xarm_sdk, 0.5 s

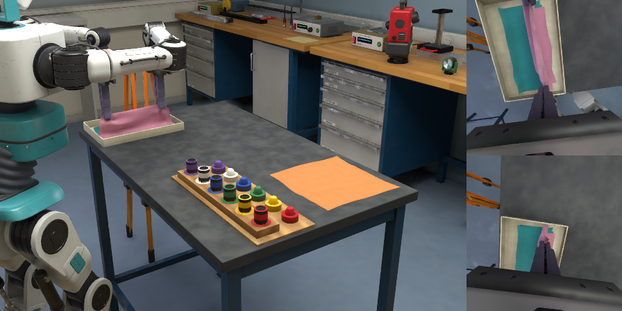R 559 -140 61, 0 0 -100, -51 -86 0, 3. L 386 -38 60, -1 0 -100, -51 -86 1, 3. Base. Camera -955 -1218 628, 82 43 -39, 46 -89 -2
right.set_servo_cartesian([558.7, -140.2, 61.2, 179.9, 0.0, -30.7])
right.set_gripper_position(18)
left.set_servo_cartesian([385.6, -38.3, 60.2, 179.7, 0.2, -31.0])
left.set_gripper_position(18)
base.move(0.0, 0.0, 0.0)

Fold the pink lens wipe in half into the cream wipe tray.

right.set_servo_cartesian([569.4, -121.9, 38.7, 180.1, -0.2, -30.7])
right.set_gripper_position(30)
left.set_servo_cartesian([396.7, -20.4, 37.6, 179.6, 0.3, -30.9])
left.set_gripper_position(29)
